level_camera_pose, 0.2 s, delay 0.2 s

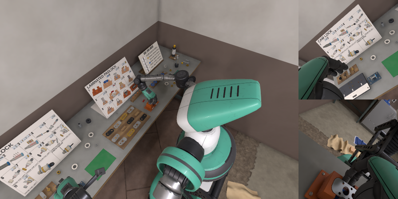R 18 1076 875, 4 100 -1, 83 -4 -56, 27, tips 15 25 124, 23 67 126, 6 67 125, -10 42 56, -22 42 51. L -278 746 154, 0 100 0, 82 0 -57, 96, tips 15 12 123, 21 -106 124, 4 -106 125, -13 -107 122, -28 -104 102. Base. Camera 1127, 0 77 64, 100 0 0
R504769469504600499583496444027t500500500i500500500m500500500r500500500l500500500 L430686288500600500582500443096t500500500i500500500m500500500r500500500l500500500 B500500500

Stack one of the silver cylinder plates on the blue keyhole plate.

R504770469504600499583496444013t501513497i499494499m500493498l501500500
